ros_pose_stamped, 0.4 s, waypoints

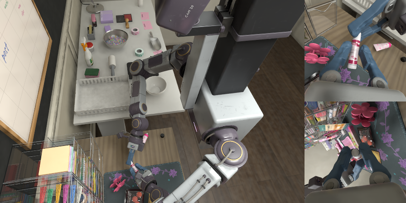R 343 75 138, 38 72 -58, -24 -53 -82, 14. L 323 111 132, 47 -80 -37, -86 -50 0, 14. Base. Camera 316 394 1049, -12 -57 -81, -99 16 3
right_pose: {position: {x: 0.3431, y: 0.0750, z: 0.1383}, orientation: {x: -0.866, y: 0.198, z: -0.116, w: 0.445}}
right_gripper: {position: 0.0140}
left_pose: {position: {x: 0.3230, y: 0.1112, z: 0.1321}, orientation: {x: 0.716, y: -0.412, z: 0.489, w: 0.280}}
left_gripper: {position: 0.0139}
base: {forward: 0.0000, left: 0.0000, turn_left: 0.000}

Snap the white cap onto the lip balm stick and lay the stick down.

right_pose: {position: {x: 0.3432, y: 0.0745, z: 0.1383}, orientation: {x: -0.866, y: 0.197, z: -0.116, w: 0.445}}
right_gripper: {position: 0.0301}
left_pose: {position: {x: 0.3229, y: 0.1126, z: 0.1313}, orientation: {x: 0.716, y: -0.413, z: 0.489, w: 0.280}}
left_gripper: {position: 0.0000}
base: {forward: -0.0001, left: 0.0000, turn_left: 0.000}
